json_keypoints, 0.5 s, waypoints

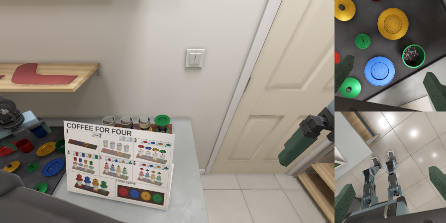R 299 -198 414, 0 0 -100, -14 -99 0, 110. L 335 646 180, 13 25 -96, 89 -45 0, 104. Base. Head 15 40. Camera 135 22 620, 74 20 -64, 26 -97 0
{"right": {"points": [299.1, -197.5, 533.9, 308.6, -133.3, 413.9, 290.2, -262.0, 413.9]}, "left": {"points": [319.9, 615.8, 294.6, 390.7, 618.3, 179.6, 280.1, 674.2, 179.5]}, "base": [0.0, 0.0, 0.000], "head": [0.262, 0.698]}

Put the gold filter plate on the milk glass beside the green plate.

{"right": {"points": [299.3, -197.5, 533.8, 308.8, -133.3, 413.7, 290.4, -262.0, 413.9]}, "left": {"points": [360.2, 705.3, 160.7, 431.0, 705.4, 45.7, 323.2, 766.4, 46.1]}, "head": [0.259, 0.698]}
